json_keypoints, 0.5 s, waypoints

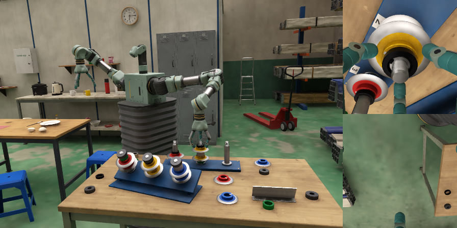R 373 -256 463, 0 0 -100, 0 100 0, 142, tips 0 -82 147, 71 41 147, -71 41 147. L 108 603 135, 0 0 -100, -14 99 0, 63, tips 0 40 147, 35 -19 146, -34 -20 146. Base. Camera 1230 1572 647, -67 -71 -21, -72 69 -5
{"right": {"points": [372.6, -255.6, 582.8, 372.3, -336.7, 462.8, 372.7, -174.6, 462.8], "thumb": [0.0, -81.8, 146.7], "index": [70.7, 40.8, 146.7], "middle": [-70.7, 40.8, 146.7]}, "left": {"points": [108.1, 602.9, 255.2, 102.2, 644.4, 135.3, 113.9, 561.9, 135.1], "thumb": [0.0, 39.9, 146.6], "index": [34.6, -19.4, 146.4], "middle": [-34.0, -19.8, 146.4]}, "base": [0.0, 0.0, 0.000]}

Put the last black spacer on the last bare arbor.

{"left": {"points": [120.9, 593.8, 311.4, 114.8, 636.7, 191.5, 126.9, 551.7, 191.3], "thumb": [0.0, 40.9, 146.6], "index": [35.6, -20.4, 146.4], "middle": [-35.4, -20.2, 146.2]}, "base": [-0.1, 0.1, 0.000]}
